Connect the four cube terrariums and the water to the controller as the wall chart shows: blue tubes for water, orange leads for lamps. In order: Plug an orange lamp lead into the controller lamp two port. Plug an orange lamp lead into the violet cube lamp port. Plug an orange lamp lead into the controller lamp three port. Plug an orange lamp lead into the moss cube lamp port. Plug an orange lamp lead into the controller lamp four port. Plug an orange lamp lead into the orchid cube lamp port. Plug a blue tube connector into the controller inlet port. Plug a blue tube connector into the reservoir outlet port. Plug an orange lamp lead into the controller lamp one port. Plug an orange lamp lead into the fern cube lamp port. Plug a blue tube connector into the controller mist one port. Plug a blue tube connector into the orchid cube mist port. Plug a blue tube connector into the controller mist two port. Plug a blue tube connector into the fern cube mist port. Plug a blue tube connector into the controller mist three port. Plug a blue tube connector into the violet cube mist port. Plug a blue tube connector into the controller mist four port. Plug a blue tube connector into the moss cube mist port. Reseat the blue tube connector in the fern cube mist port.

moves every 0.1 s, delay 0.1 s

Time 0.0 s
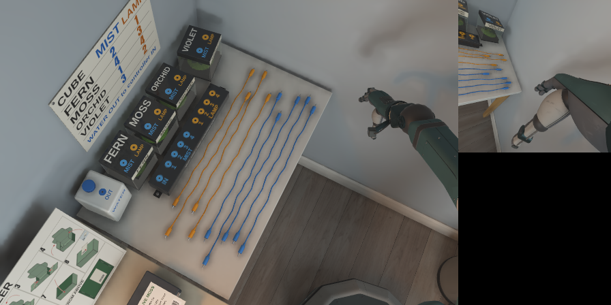C568 R596778392499600500485500599096t515488623i521606624m504606625e617690284

hold
R500498500
R500493500e500493500
R500485500e500484500
R500478500e500478500
R500474500e500477499
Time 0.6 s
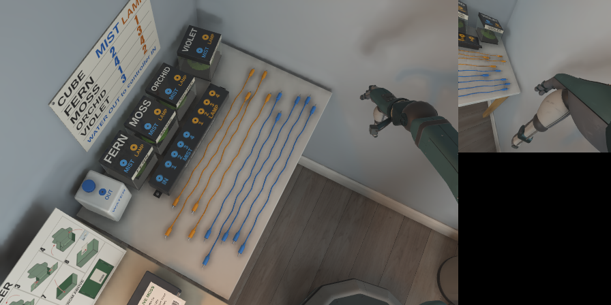C568 R596773392499600500485500599096t515488623i521606624m504606625e617687284

R500473500e500477498
R500476500e500478499
R500479500e500479500
R500480500e500479500
R500478500e500479500
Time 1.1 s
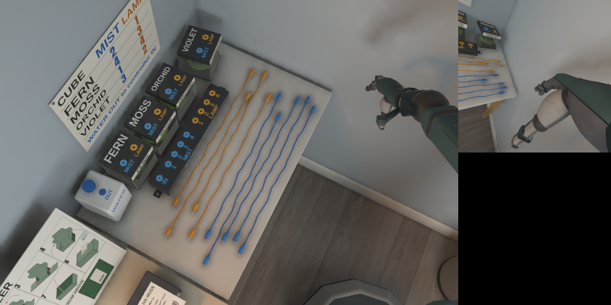C568 R596760392499600500485500599096t515488623i521606624m504606625e617675283

R500479500e500479500
R500479500e500479500
R500480500e500479500
R500481500e500479501
R500486500e500480502
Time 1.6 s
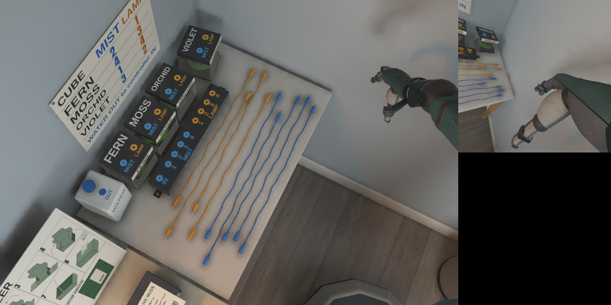C568 R596749392499600500485500599096t515488623i521606624m504606625e617664283

R500493500
hold
hold
hold
hold
R492502490498501502500
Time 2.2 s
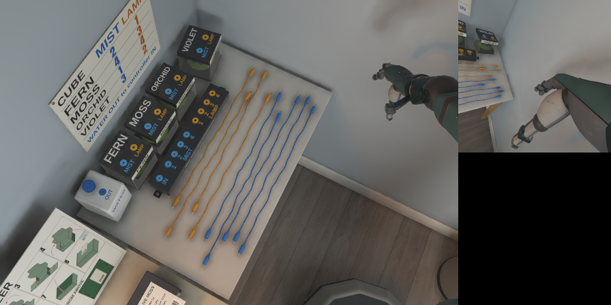C568 R596746392499600500485500599096t515488623i521606624m504606625e617659284

R482504479497502504500
R472506469495504506500
R466508463494504507500
R463510460493504507500
R462510460493504507500
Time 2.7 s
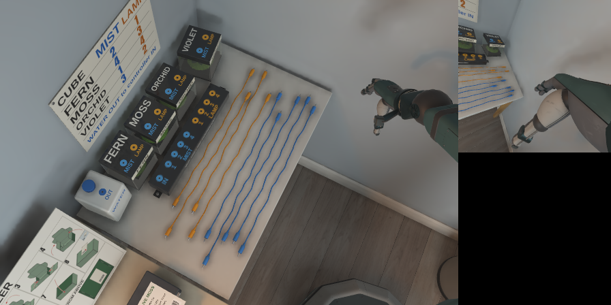C568 R586749380492599494490505599096t515488623i521606624m504606625e615656278

R462510460493504507500
R462511460492504506500
R462512460492504505500
R462513460492504505500
R462514460492503505500
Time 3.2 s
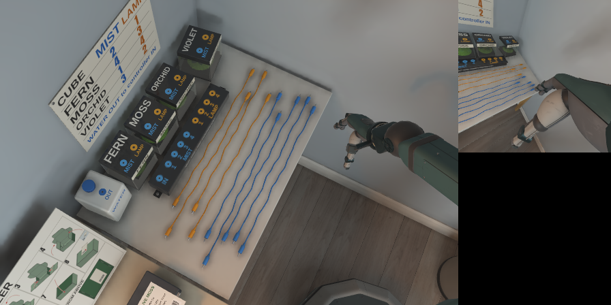C568 R567755358480596482496518598096t515488623i521606624m504606625e611653270

R462515460492503504500
R462516460491503503500
R462517460491503503500
R462518460492504503500
R462519460492504502500
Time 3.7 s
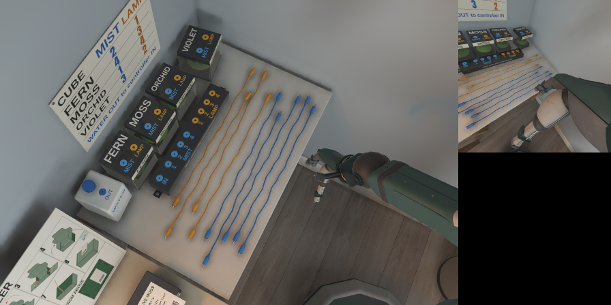C568 R549763337472591469500532595096t515488623i521606624m504606625e606653267

R463520460492503501500
R463521460492503501500
R464522461492504500500
R464523461493504500500
R465523461493504499500
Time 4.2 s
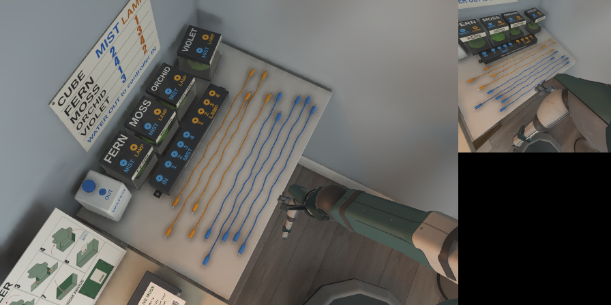C568 R530774315469585459506545589096t515488623i521606624m504606625e595656267

R466523462493504499500
R471520467494504499500
R477516475496503499500
R487509486
hold
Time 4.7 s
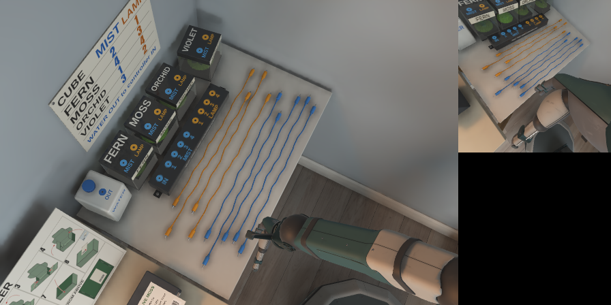C568 R515785297468581452513554583096t515488623i521606624m504606625e582662266

R500500498500500500500
R500499499
hold
B500500499
B500500492
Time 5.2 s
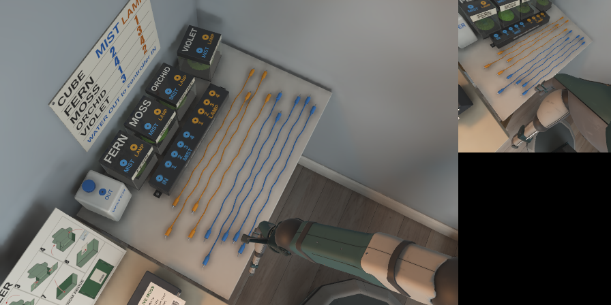C568 R514785296468581451514555583096t515488623i521606624m504606625e581663265

B500500479
R501500501 B500500463
B500500448
R501500501500501500500 B500500437
R501500501 B500500431
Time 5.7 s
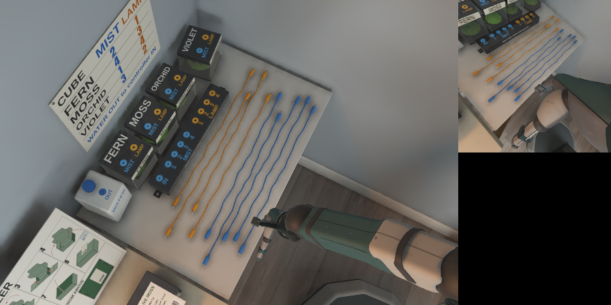C568 R521785308463581455522555581096t515488623i521606624m504606625e585663270

B500500427
B500500427
B500500429
B500500436
B500500447
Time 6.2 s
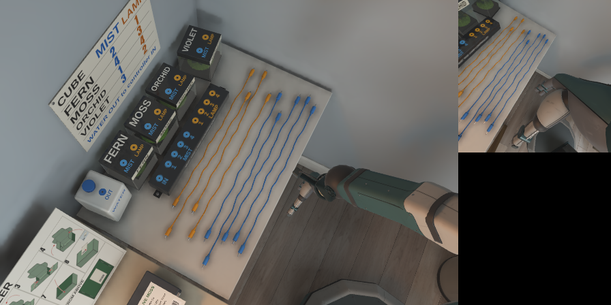C568 R546786334452581466542555572096t515488623i521606624m504606625e598663282

B500500460
R499500499 B500500475
B501500490
R499500499500499500500 B506500499
B515500501
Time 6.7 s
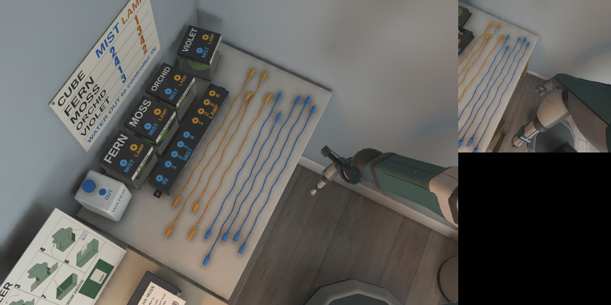C568 R560785345448581473551555566096t515488623i521606624m504606625e605663286

B527500501
B537500501
B546500501
B554500500
B560500500
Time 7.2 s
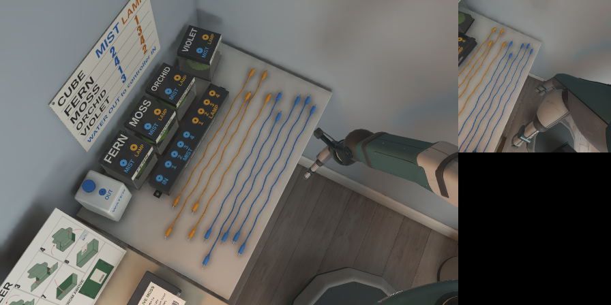C568 R556785359449581472551555567096t515488623i521606624m504606625e601663301

B565500501
B568500501
B570500501
R500500501 B569500501
B568500501
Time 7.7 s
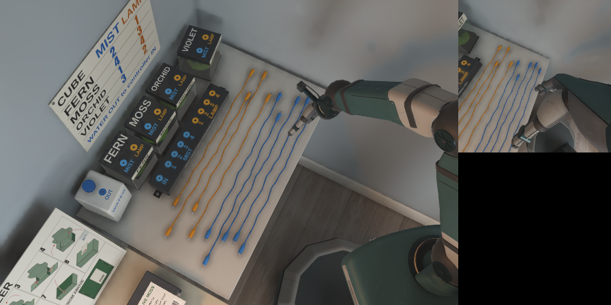C568 R547786392449581472550555567096t515488623i521606624m504606625e592663334

B563500500
B559500500
B551500500
B543500501
B534500501
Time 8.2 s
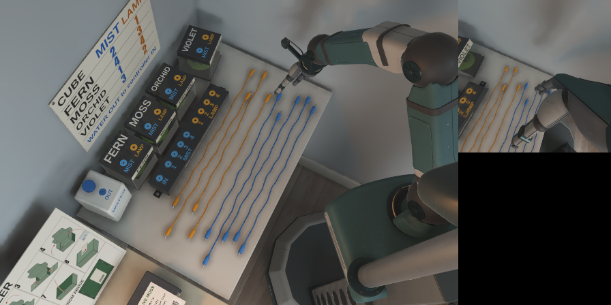C568 R538786424449581472550555567096t515488623i521606624m504606625e584663365

B524500500
B513500500
B504500503
B500500511
B499500523
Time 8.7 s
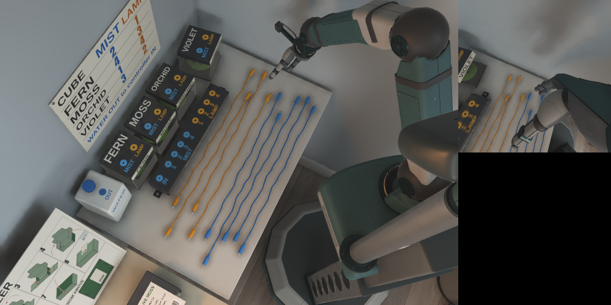C568 R535786434449581472550555567096t515488623i521606624m504606625e581663376

R499500500 B499500536
B500500548
B500500557
R500500499 B500500566
B500500572
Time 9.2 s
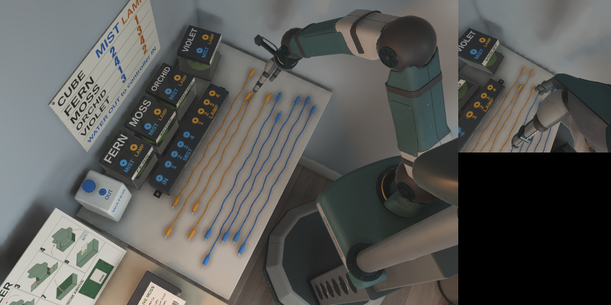C568 R519785422453581465540555573096t515488623i521606624m504606625e573663371

R499500499 B500500577
B500500579
R500500500 B500500579
B500500578
B500500574
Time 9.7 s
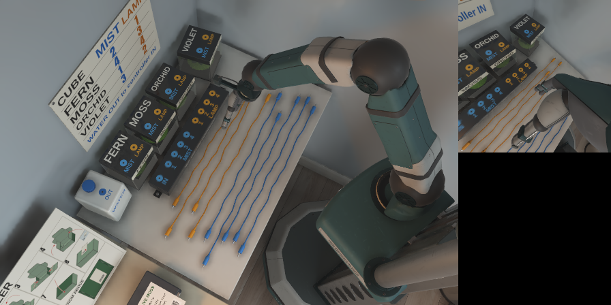C568 R494786392465581453518555582096t515488623i521606624m504606625e560663358

B500500568
B500500561
B500500553
R500500501 B500500542
B500500530
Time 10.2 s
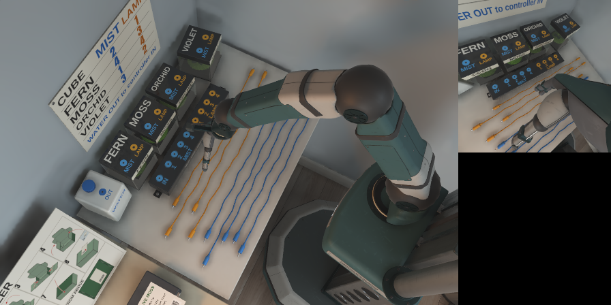C568 R480785362477581446498555584096t515488623i521606624m504606625e552663344

R501500501 B500500517
R501500501
hold
hold
hold
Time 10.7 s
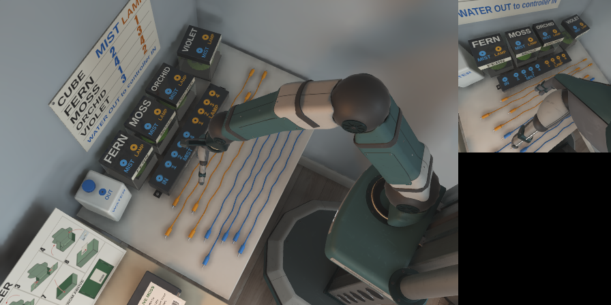C568 R477786355480581445493555583096t515488623i521606624m504606625e550663341

hold
Ri499500500m500496500
Ri497500500m500476497
Ri496500500m501449480
Ri495500500m502445456
Rm502465456
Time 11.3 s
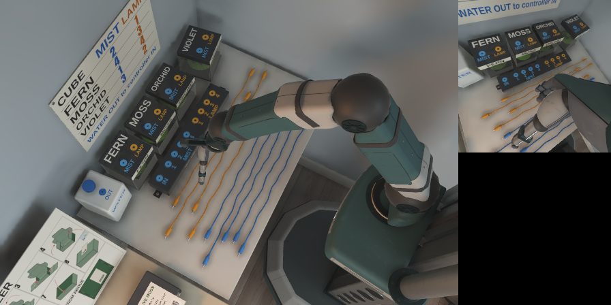C568 R477786355480581445493555583083t515488623i518605624m505567615e550663341

Rm501487473
hold
Rm500499495
hold
hold
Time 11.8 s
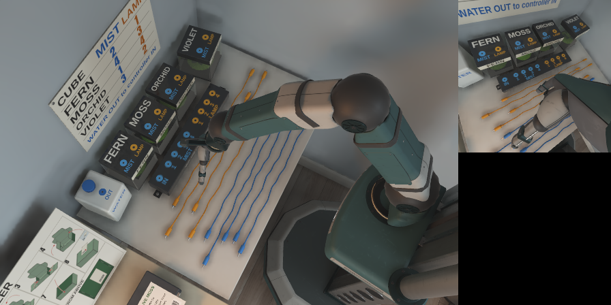C568 R477786355480581445493555583072t515488623i515605624m506544577e550663341

hold
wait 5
R503504510501495499500t500502501i500496501
R507509521502489497500t500512502i500483499
R510513531503484495500i500483498
R512516537503481495500t500513501i500486493
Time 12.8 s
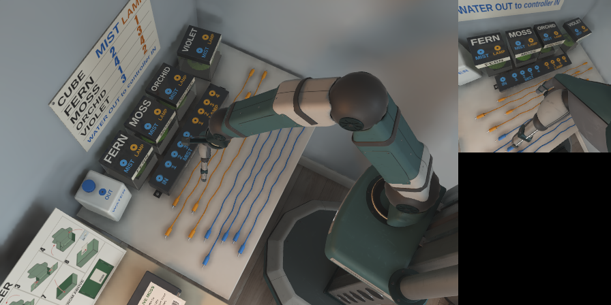C568 R479787359486582445488553584066t515490624i515599625m506544575e549664343

R513517540503479495500t500508500i501487484
R513517540503478495500i501489486
R513516539502478495500t500501497i501491490
R513516538501478495500t500505493i501491498
R514516537501478495500t500510485i500495499
